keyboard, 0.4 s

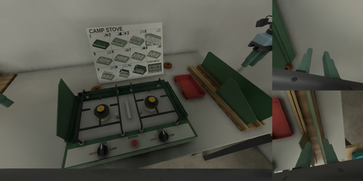R 495 266 388, 1 100 0, 98 -1 20, 28. L -409 262 182, 1 100 1, -98 0 21, 26. Base. Head 0 49. Camera 1320, 0 76 66, 100 0 0

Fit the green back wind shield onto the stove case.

R> f66 w2
